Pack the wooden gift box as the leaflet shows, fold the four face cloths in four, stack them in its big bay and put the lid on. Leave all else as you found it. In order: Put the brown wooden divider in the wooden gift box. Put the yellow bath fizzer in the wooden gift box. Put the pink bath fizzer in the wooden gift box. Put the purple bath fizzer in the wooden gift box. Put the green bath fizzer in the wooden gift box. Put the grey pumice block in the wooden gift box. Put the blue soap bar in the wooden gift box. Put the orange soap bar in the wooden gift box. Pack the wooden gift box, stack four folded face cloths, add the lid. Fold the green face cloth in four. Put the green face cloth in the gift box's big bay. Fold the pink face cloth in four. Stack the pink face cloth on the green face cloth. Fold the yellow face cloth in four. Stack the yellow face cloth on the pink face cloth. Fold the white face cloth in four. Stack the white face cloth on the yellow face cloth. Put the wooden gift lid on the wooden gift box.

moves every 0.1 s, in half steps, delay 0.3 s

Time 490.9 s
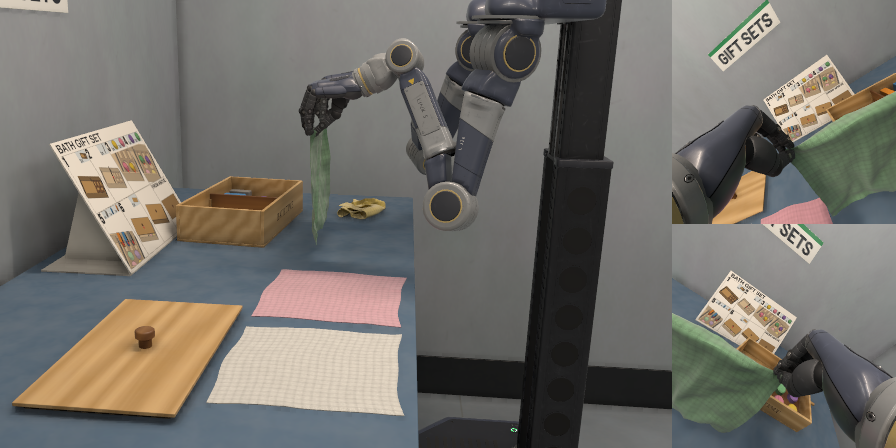C515 R493548666459591495409460508000t513543622i521546624m502547625r487547622l472549609e562575707 L488548611461591512591540492000t517465623i521452625m506455624r487453622l473451609e557579571

R481514501 L481512501
R487516501 L487516501
R496520499500500498500 L496520501500500498500
R504522499 L504522501501500496500
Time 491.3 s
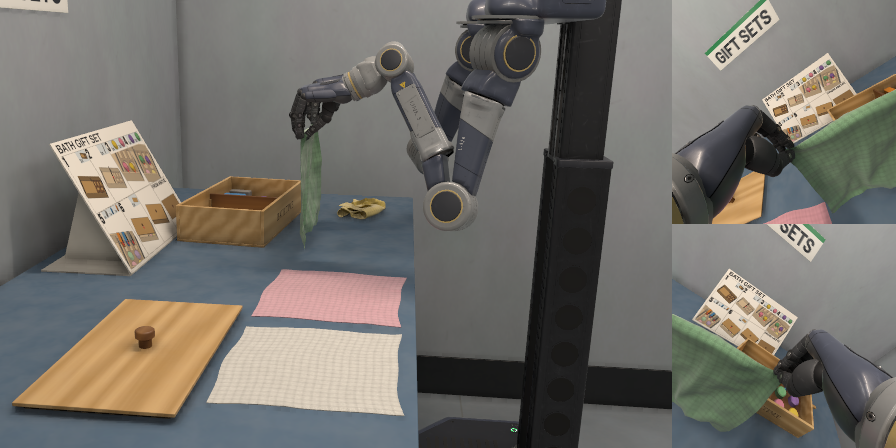C515 R488550667460591495409460508000t513543622i521546624m502547625r487547622l472549609e562575707 L484550611461591512591540492000t517465623i521452625m506455624r487453622l473451609e557579570

R509524498499500498500 L508526500499500496500
R513526499499500496500 L511526497499500496500
R517528498500500494500e527510492 L517526496499500496500
R523528498500500494500e534510490 L525528498499500496500
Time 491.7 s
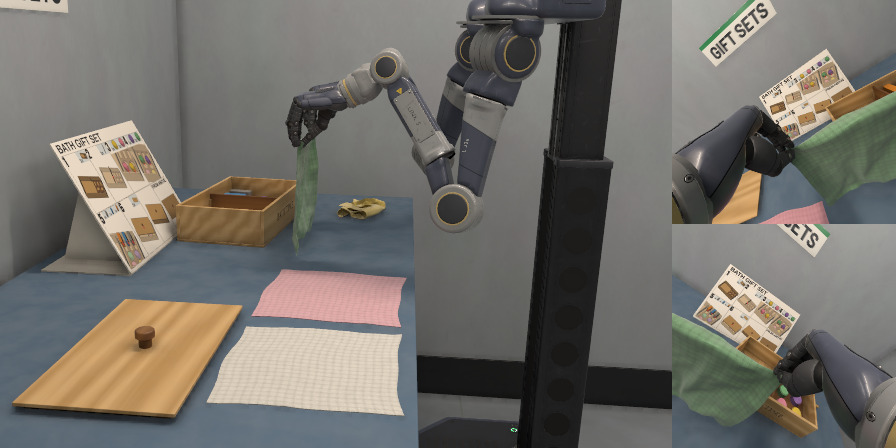C515 R487555666461592495408461508000t513543622i521546624m502547625r487547622l472549609e566577706 L483555611463592512592538492000t517465623i521452625m506455624r487453622l473451609e560580571

R527526499500500494500 L527528499500500494500
R530526497500500494500 L528526497500500494500
R528528497500500494500 L528528497500500494500
R527530499500500494500 L528530497500500494500
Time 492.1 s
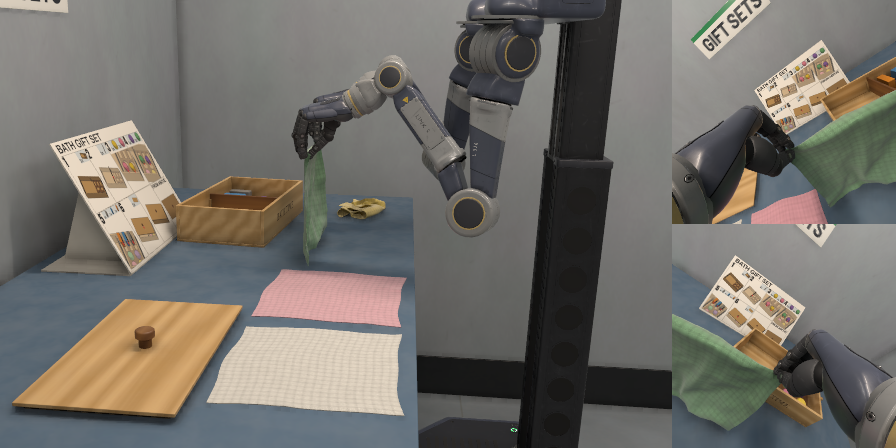C515 R491561666465594494406466508000t513543622i521546624m502547625r487547622l472549609e573579703 L487561611466593512593535492000t517465623i521452625m506455624r487453622l473451609e568582573

R528528497501500494500 L530528497500500494500
R530526497501500494500 L530526497499500496500
R530526497500500494500 L530526497500500494500
R530528497500500494500 L530526497500500494500
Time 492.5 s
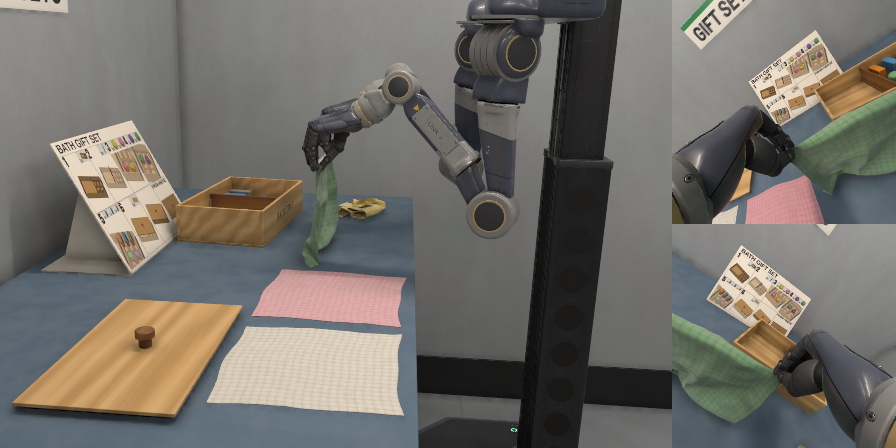C515 R497567666470595494405470508000t513543622i521546624m502547625r487547622l472549609e583582696 L493567610471595511595530492000t517465623i521452625m506455624r487453622l473451609e579583577

R530528497500500494500 L528526497498500493500
R530526497500500494500 L530528497498500493500
R529526499500500494500 L530526497500500494500
R530526497500500494500 L530526497500500494500
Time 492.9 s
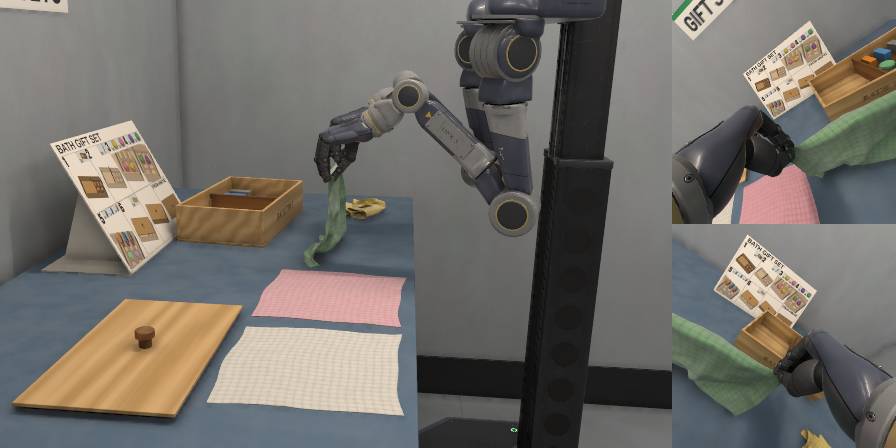C515 R504573665474596494404475508000t513543622i521546624m502547625r487547622l472549609e596583685 L499573609475596511596526492000t517465623i521452625m506455624r487453622l473451609e590582581

R530526497500502494500 L530526497500500494500
R530524497500502494500 L529524499500500494500
R530522497500500494500 L527522499500500494500e543482519
R527522499500500494500 L528522497500500494500
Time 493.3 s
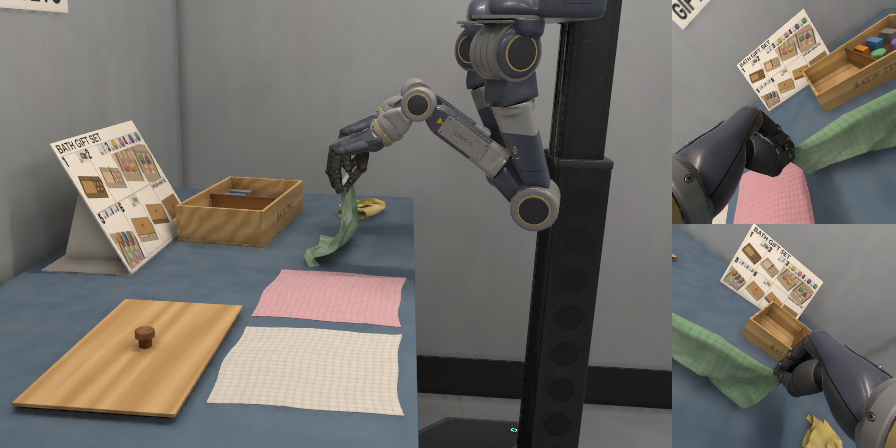C515 R510578664479598493402479508000t513543622i521546624m502547625r487547622l472549609e608580673 L506578609480597510597521491000t517465623i521452625m506455624r487453622l473451609e601580585

R527522499500500494500 L530522497500500494500
R528520497500500494500 L530520497500500494500
R530520497500500494500e532486504 L528520497500500494500
R528520497500500494500 L528520497500500494500
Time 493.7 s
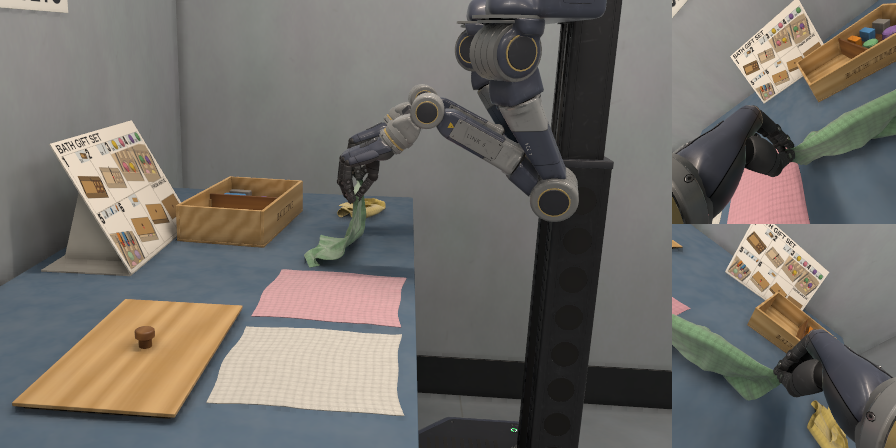C515 R516583664483598493402484509000t513543622i521546624m502547625r487547622l472549609e618575667 L512583608485598510598516491000t517465623i521452625m506455624r487453622l473451609e611575589

R527520499500500494500 L527520499500500494500
R527518499500500494500 L527520499498500493500
R526516496500500494500 L525516498498500493500
R525514498500500494500e521488507 L524512496500500494500
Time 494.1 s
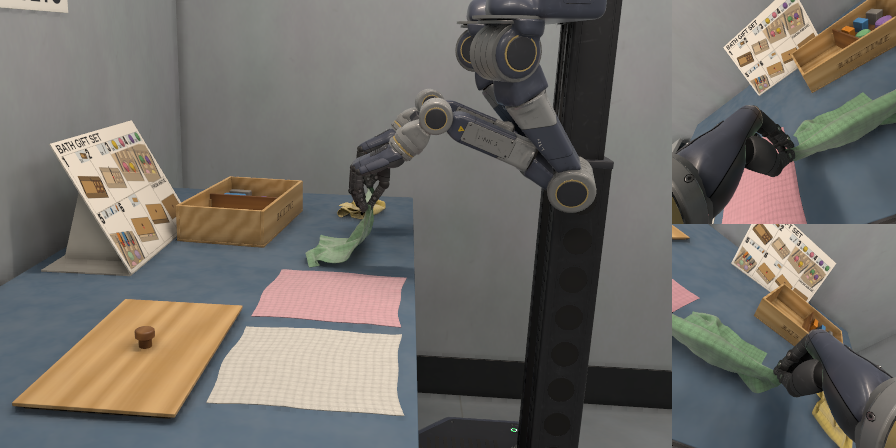C515 R523587663488599493401489509000t513543622i521546624m502547625r487547622l472549609e625571666 L518587608490599510599511491000t517465623i521452625m506455624r487453622l473451609e619571591

R523512498500500494500e518490509 L524512496500500494500
R523510498500500492500 L523510498500500494500
R523510500500500492500 L523510498500500494500
R523510498500500494500 L523510498500500494500
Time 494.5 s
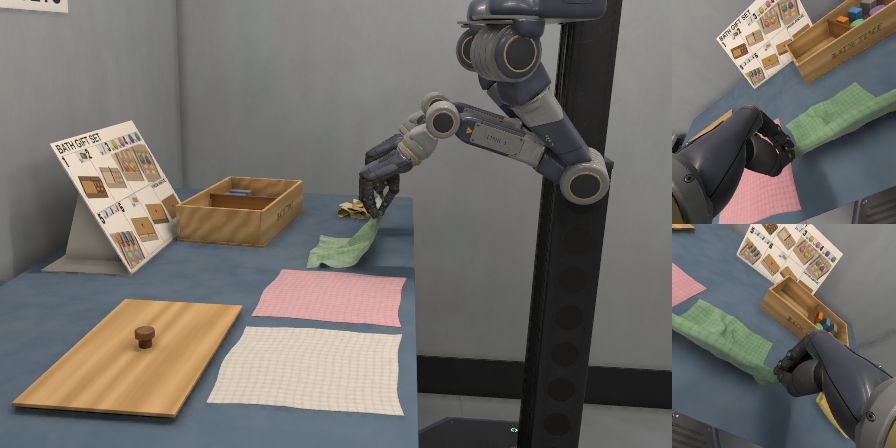C515 R529590663493599492401493509000t513543622i521546624m502547625r487547622l472549609e631567665 L524590607494599509599506491000t517465623i521452625m506455624r487453622l473451609e625567592

R519508499499500496500 L519508499500500494500
R513506499499500496500 L513506499499500496500
R506504500 L506504500
hold
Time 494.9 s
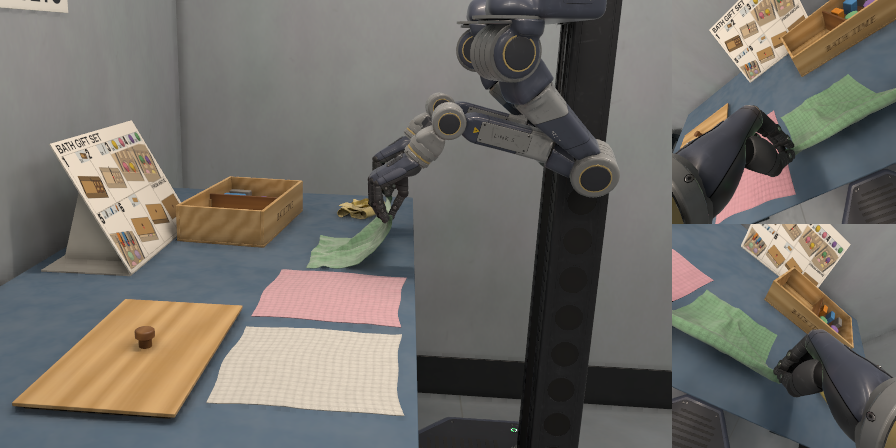C515 R534592662498600492400499509000t513543622i521546624m502547625r487547622l472549609e635564665 L529592607499600509600502491000t517465623i521452625m506455624r487453622l473451609e629563592

hold
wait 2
R494502500 L494502500
R488504499 L485504500500500498500
R480504499500500498500 L480504499
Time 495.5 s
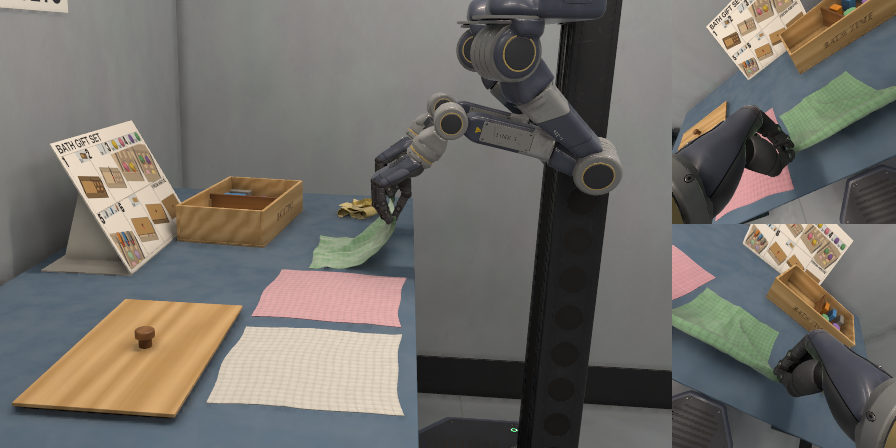C515 R535592662499600491400500509000t513543622i521546624m502547625r487547622l472549609e636563665 L531592607501600508600500491000t517465623i521452625m506455624r487453622l473451609e631562592

R473502499 L474504497499500498500
R471504499499500498500 L471504499499500496500
R471504499499500496500 L471504499
R471504499 L471504499500500498500
